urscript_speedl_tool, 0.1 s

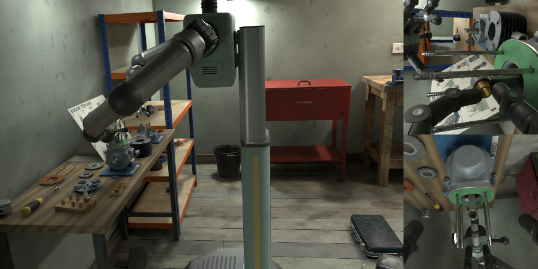R -379 368 1728, -9 70 -71, 99 0 -13, 100, tips 0 -60 145, 23 102 129, 0 58 147, -23 103 129. L -398 403 1572, 11 24 96, -5 97 -23, 10, tips 0 32 148, 23 -105 127, 0 4 137, -23 -104 128. Base. Camera 596, -1 27 96, 100 5 0

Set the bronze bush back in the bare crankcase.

speedl(in_tool([0.000, 0.000, 0.000, 0.00, 0.00, 0.00]), a=5) # right
rq_move(53) # right
set_thumb([0.000, 0.000, 0.000]) # right
set_index([0.000, 0.000, 0.000]) # right
set_middle([0.000, 0.000, 0.000]) # right
set_ring([0.000, 0.000, 0.000]) # right
speedl(in_tool([0.004, -0.003, 0.007, 0.00, 0.00, 0.00]), a=5) # left
rq_move(255) # left
set_thumb([0.000, 0.000, 0.000]) # left
set_index([0.000, 0.000, 0.000]) # left
set_middle([0.000, 0.000, 0.000]) # left
set_ring([0.000, 0.000, 0.000]) # left
set_base([0.000, 0.000, 0.00])
